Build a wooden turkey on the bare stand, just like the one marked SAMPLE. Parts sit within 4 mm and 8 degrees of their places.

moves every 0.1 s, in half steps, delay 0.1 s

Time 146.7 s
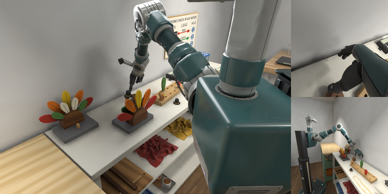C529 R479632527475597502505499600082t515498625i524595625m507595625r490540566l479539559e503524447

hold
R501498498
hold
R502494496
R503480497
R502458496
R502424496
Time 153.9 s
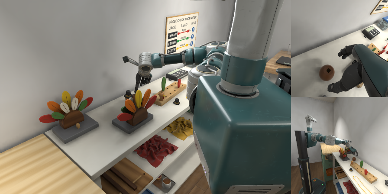C529 R488628509476597504520501598082t515498625i524595625m507595625r490540566l479539559e575563461

R490514502
R496502498502500501500
hold
hold
hold
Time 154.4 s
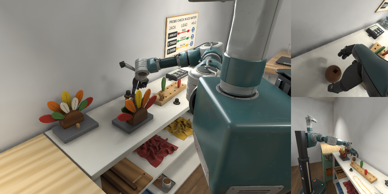C529 R485633510476597505520500598082t515498625i524595625m507595625r490540566l479539559e571565463

hold
R503498499
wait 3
R501506498t500504500i500494500m500495500
R501516498
R501532498t500504500i500495500m500495500
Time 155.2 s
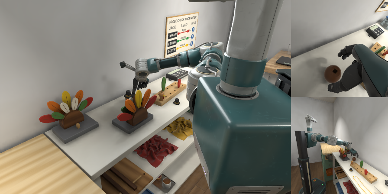C529 R486634510476597505520500598075t515501625i524590625m506592625r490540566l479539559e571565463

R499544497t500504500i500495500m500495500
R499548497500498500500t500504500i500494500m500495500
R499546497t500504500m500495500
R502532496t500504500i500495500m500495500
R502518496t500504500i500495500m500495500
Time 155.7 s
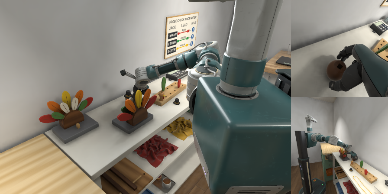C529 R486645510476597505520500598063t515506625i524584625m506585626r490540566l479539559e567565464

Rt500504500i500495500m500495500
R501502498t500504500i500495500m500495500
Rt500504500i500495500m500495500
Rt500499500i500501500m500495500
Rt500502500i500499500m500499500
Rt500510500i499496500m500497499r500500499l500501499
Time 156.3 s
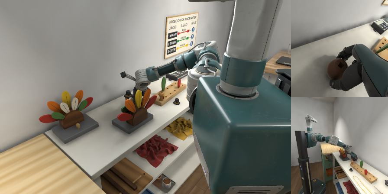C529 R486646510476597505520500598054t515509625i524578625m506578626r490540566l479539559e566565464

Rt501518498i499492499m500494498r500500497l500500497
Rt501519498i499492499m500492498l501500497
R501498498t501519498i499490499m500490498r500500497l501500497
Rr500500497l501501497
hold
Rr500500497l500500498
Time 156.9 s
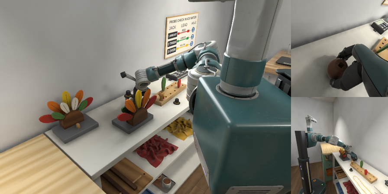C529 R486647510476597505520500598050t515512625i524577626m506577625r490540562l479539555e566565464

R501492498t501519497r500501497l500500498
R497486497
R486472487500502500500
R470460473500504500500i499490498r500501498l500501499
R443452452500506500500
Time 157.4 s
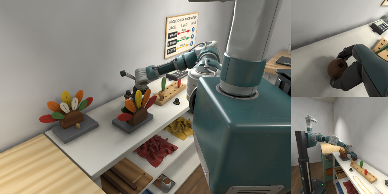C529 R484643509476597505521500598050t515512624i524577626m506577626r490541558l479540552e566564464

R422454434500510500500
R408462417500512500500r500501499l500501499
R407470410500512500500
R410476402500512500500
R412478399500514500500
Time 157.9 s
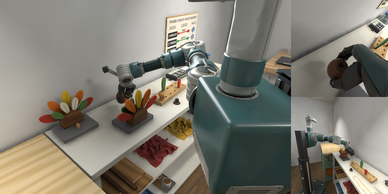C529 R463633491476597508530500596050t515512624i524577625m506577626r490542556l478541551e545565468

R413480397500512500500
R415482398501512498500e377496486
R416482398498512499500e375492476
R415482398500512500500e375492465
R416486400500512500500e378496454
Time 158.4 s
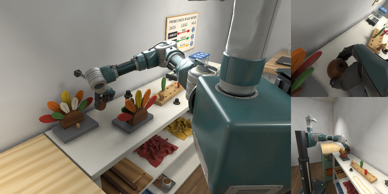C529 R442629467477597511539499592050t515512624i524577625m506577626r490542556l478542551e520564465

R418492406500512500500e384498445
R432504423500510500500
R451514443500508500500
R475518469
R492514488
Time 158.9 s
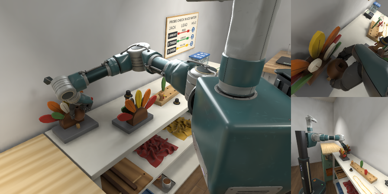C529 R422629445479597513548498587050t515511624i524577625m506577626r490542556l478542551e492565451

R502508496
hold
hold
hold
R503506499498500504500
R502512501498502505500
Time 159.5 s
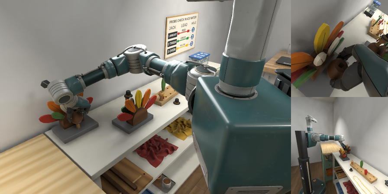C529 R421631445478597513548499587050t515511624i524577625m506577626r490542556l478542551e492566451

R502510501
hold
hold
hold
hold
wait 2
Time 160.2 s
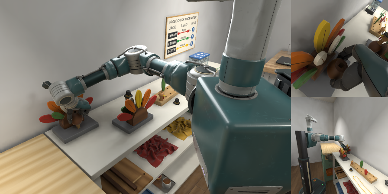C529 R421633445476596512549501587050t515511624i524577625m506577626r490542556l478542551e492566451

R504498500
hold
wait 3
R503498497501500498500
R503500497
R503504499501500498500
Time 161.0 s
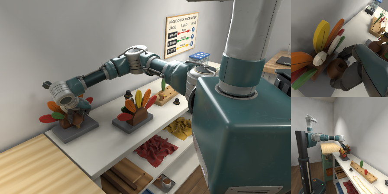C529 R422633445477597513549500587050t515512624i524577625m506577626r490542556l478542551e492566451

R503508499
R503510499
R501510498
R501508498
R503510497
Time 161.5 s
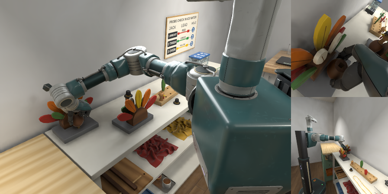C529 R422636445478597513549500587050t515511624i524577625m506577626r490542556l478542551e491568451

R503510497
R503510497
R501510498
R501510498
R503510499
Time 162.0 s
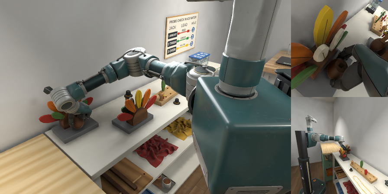C529 R422639445478597513549500587050t515511624i524577625m506577626r490542556l478542551e491569450

R503510497
R503510499
R503498499
hold
hold
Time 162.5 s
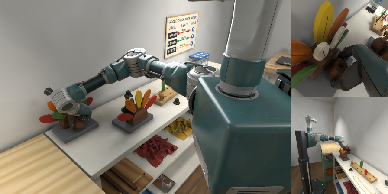C529 R422640445478597513549500587050t515511624i524576625m507577625r490542556l478542551e491569450

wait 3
Rt500514498i500494499m499493498r500501500
Rt500505500i500498500m500498500
Rt500499500i500501500m500501500r500499500
Rt500499500r500499500
Rt500499500i500502500m500502500
Rt500498500i500503500m500503500
Rt500495500i500507500m500507500r500500501l500499501
Rt500493500i500510500m500510500r500498503
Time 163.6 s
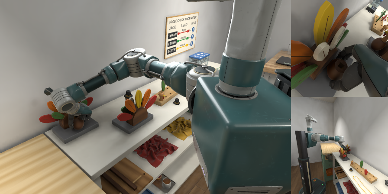C529 R422640446478597513549500587057t515508624i524580625m506580626r490542556l478542551e491569450

Rt500496500r500499506l500499504
Rt500499500
Rt500501500r500500503l501499506
Rt500501500r500500502
R502492496t500501500r500500502l501499504
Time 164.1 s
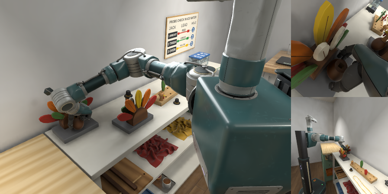C529 R422640446478597513549500587070t515503624i524589625m506589626r491540563l479539558e491569450

R503478497
R504462500r499500502
R518450508500498500500
R535442520501496498500r500500502
R561442539500494496500
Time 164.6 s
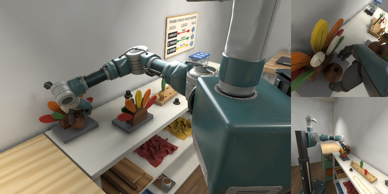C529 R424632447478597513548500588070t515504624i524589625m506589625r490540565l479539560e493567452

R583446555500492496500
R591454570500490496500
R592462577498490495500
R588468582498490495500
R586472587500490496500
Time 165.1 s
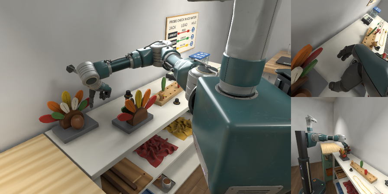C529 R447620465481598509540499591070t515504624i524589625m506589625r490540566l479539560e523564466

R585472589500490496500
R587472588500490496500
R593476580498488495500e617512498
R600478570500488496500e619516490
R611482555500490496500e618520481
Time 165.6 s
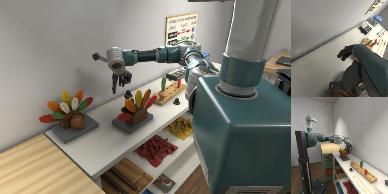C529 R470613487485599506531499595070t515504624i524589625m506589625r490540566l479539560e553566467

R618484545500490496500e621518471
R621488539498490495500e620516462
R619490538498490495500e610512456
R614502543500490496500e602512450
R608516547500490496500
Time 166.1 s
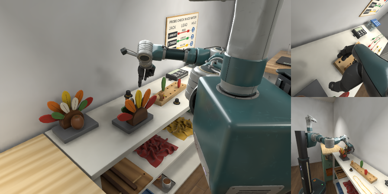C529 R501611498488599503522500598070t515504624i524589625m506589625r490540566l479539560e583570457

R600538552500490496500
R590554554500490496500
R573562546500492496500
R553558533500494496500e522514479
R527544517
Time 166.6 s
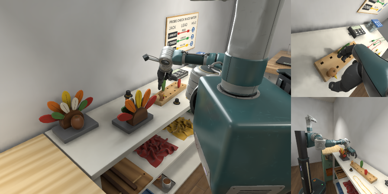C529 R523624510492600501514500599070t515504624i524589625m506589626r490540566l479539560e598571446

R508528506
R500514500
hold
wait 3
R497498497
R495498498
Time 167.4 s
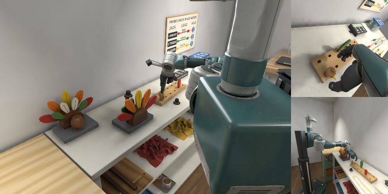C529 R524628512492600501514500599070t515504624i524589625m506589625r490540566l479539560e598573446

R493498497
hold
hold
hold
R499506497t500505500i500496500m500496500
R499516497t500506500i500495500m500495500
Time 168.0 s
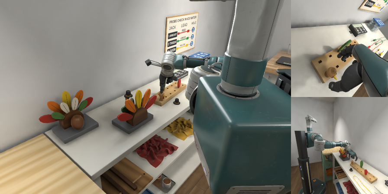C529 R524628511492600501514500599070t515504624i524589625m506589626r490540566l479539560e598573446

R499532497i500494500m500495500
R499544497t500505500i500495500m500495500
R499550497t500505500i500495500m500495500
R499548497i500495500m500495500
R499536497t500504500i500495500m500495500e495516502
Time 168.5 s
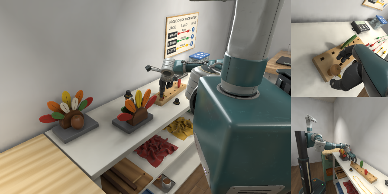C529 R524638511493600501514500599053t515513624i524580625m506581626r490540566l479539560e597575447

R499522497t500504500i500495500m500495500
R499510497t500504500i500495500m500494500
Rt500504500i500495500m500494500
Rt500504500i500495500m500494500
Rt500504500i500495500m500494500
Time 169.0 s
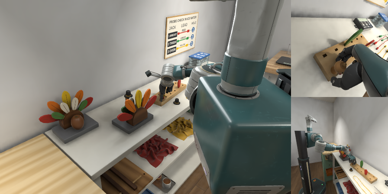C529 R524643511492600501514500599039t515518624i524572625m506572626r490540566l479539560e597576447

Rt500504500i500495500m500494500
Rt500504500i500495500m500494500
Rt500504500i500495500m500494500
Rt500504500i500495500m500494500
Rt500505500i500495500m500494500
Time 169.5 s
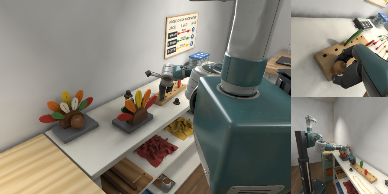C529 R524643511493600501514500599025t515524624i524564625m506563626r490540566l479539560e597576447

Rt500505500i500495500m500494500
Rt500505500i500495500m500494500
Rt500505500i500495500m500494499
Rt500502500i499498500m500499499
Rt500506498i499497498m500495497r500500499
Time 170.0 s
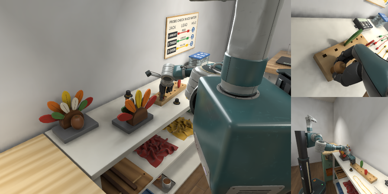C529 R524643511493600501514500599013t515529625i525559626m506556627r490540566l479539560e597576447

Rt501513496i498494497m499493496r500500497l500500498
Rl501500497
Rt501511497r500500497
Rt501510497r500500497l501501497
hold
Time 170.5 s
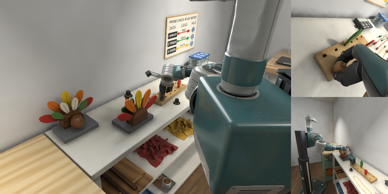C529 R524643511493600501514500599011t515531624i524559625m506556626r490540563l479539557e597576447

Rr500500497l500500498
Rr500500497l500500498
hold
R497494497r499501497l500501498
R497488497
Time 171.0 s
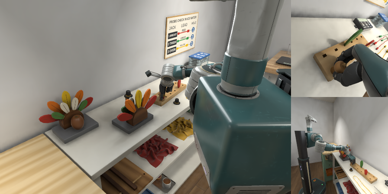C529 R524643511493600501514500599011t515531624i524559625m506556626r490540558l479540553e597576447

R497472497
R492460494r500501499l500501499
R469456481t501511497i499493498m500493497
R443460472500502500500t500510497r500501499l500501499
R411470460500504500500r500501499e446502541
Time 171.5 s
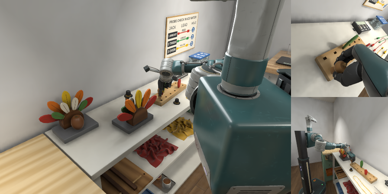C529 R520635509492600501514500599010t515531624i524559625m506555625r490542557l478541552e596574447

R391476450500504500500m500495498e424504551
R378480445500504500500e406500556
R378480445500504500500t501512497m500494498r500501500e394492555
R376480444500504500500t501514496i498492497m500493497e385486551
R378480445500504500500t501515495i498491497m500493496e377482543
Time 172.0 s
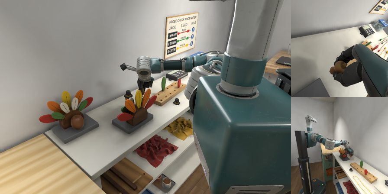C529 R488628495492600502518499598010t515531624i524558625m506555626r490543556l478542551e571573462

R381478442500504500500
R387480435498504499500
R394478423
R403480414500504500500
R411480407499504502500
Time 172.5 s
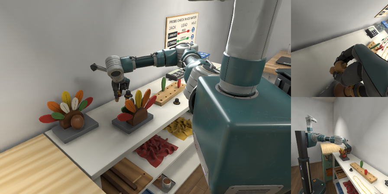C529 R459623478493600502521499598010t515532624i524558625m506555625r490543556l478542551e539565468

R413480401499504502500
R412478403500504500500
R409478406500504500500
R403480414e382472455
R403482423500504500500e390474448
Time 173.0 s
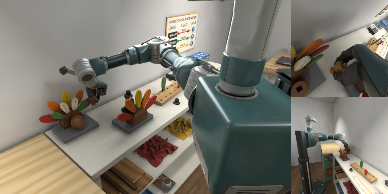C529 R435618455492600503525499597010t515531624i524558625m506555625r490543556l478542551e508558460

R418492439e409480448
R441502456499502502500e437498460
R471506478e466504478
R493510492
R501508498
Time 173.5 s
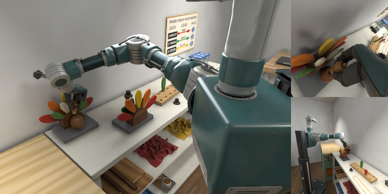C529 R421619445492600503527499596010t515531624i524558625m506555625r490543556l478542551e493556452

hold
hold
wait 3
R505498498
R508498497
hold
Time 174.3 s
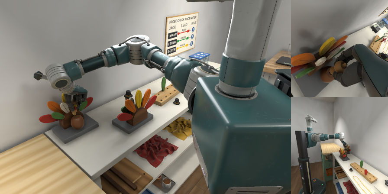C529 R421620445492600503526499596010t515531624i524558625m506555625r490543556l478542551e493556452

hold
hold
R502506496506498492500
R502514496509494484500
hold
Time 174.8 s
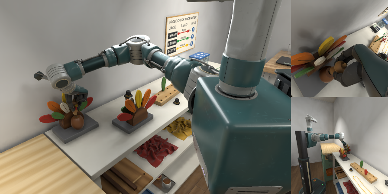C529 R422620445495600505525496597010t515531624i524558625m506555625r490543556l478542551e491557450

R503502499502498495500
hold
hold
R502498496
R502500496502500501500
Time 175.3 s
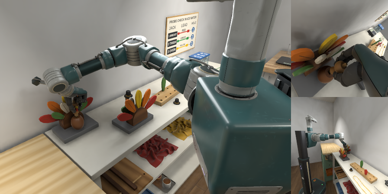C529 R422621445499600507524493597010t515531624i524558625m506555625r490543556l478542551e490557450

R503502497504500500500
R503504497
R503508499
R503510499
R503512499
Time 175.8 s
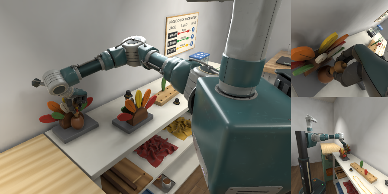C529 R422623445500600509524492597010t515531624i524558625m506555625r490543556l478542551e490557450

R503512497
R503510499t500509498i498493497m500496499
R503510499
R503510499
R502510496
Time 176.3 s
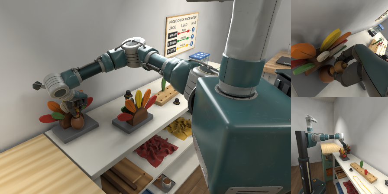C529 R422626445500600509524492597010t515531624i523558625m506554626r490543556l478542551e489559449

R502508496
Rt501511497
R503498499t501513496i499492497m499496497
Rt501514496m499495497
hold
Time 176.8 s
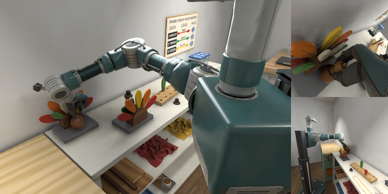C529 R422627445500600509524492597010t515531624i524558625m506554625r490543556l478542551e489559449

Rm500496498
R503498497
hold
Rt501510497i498493498m500497499
Rt500503499i499498499m500499499
Rt500499500i500501500m500501500
Rt500499500i500501500m500501500
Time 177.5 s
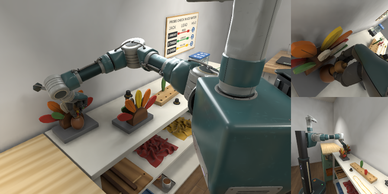C529 R422627445500600509524492597010t515531624i524558625m506554625r490543556l478542551e489559449

Rt500498500i500502500m500502500
Rt500498500i500502500m500503500
Rt500494500i500506500m500508500r500499501l500499501
Rt500489500i500512500m500516500r500500503l500500503
Rt501485500i500516500m500520500r500499504l500499504
